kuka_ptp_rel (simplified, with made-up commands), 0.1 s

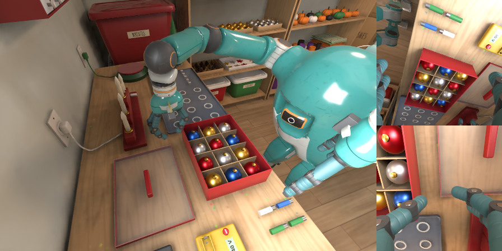R joints 131 35 -82 57 106 -97 50, 602 -29 141, 0 0 -100, 100 1 0, 42, tips 0 -25 146, 12 24 147, -12 45 147. L joints 39 132 12 118 -36 78 57, 370 251 221, 9 -24 -97, 95 33 1, 126, tips 0 75 145, 12 -74 147, -12 -74 147. Torso joints 383. Base. Camera 654 364 534, -20 -70 -69, -95 30 -4

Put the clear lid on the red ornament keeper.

R: PTP_REL {A1 -0.24, A2 -0.07, A3 -0.02, A4 -1.82, A5 -0.39, A6 -0.25, A7 -1.79}
R: GRIP(36.4)
R: SET_middle({middle_x 0.0, middle_y -3.9, middle_z 0.0})
L: PTP_REL {A1 0.07, A2 -0.03, A3 -0.03, A4 0.03, A5 -0.01, A6 0.02, A7 0.02}
